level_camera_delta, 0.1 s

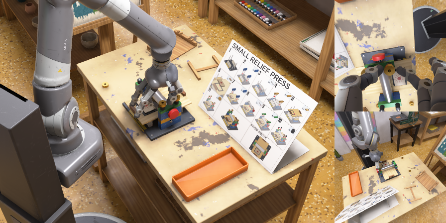R -23 1158 1201, 0 100 0, -95 0 -32, 32, tips 0 -29 175, 30 102 173, 0 26 177, -30 101 173. Base. Camera 1305, 0 71 71, 100 0 0

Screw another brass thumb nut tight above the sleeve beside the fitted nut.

R500500500500490500503t500499500i500518488m500502501r500516489 B500500500
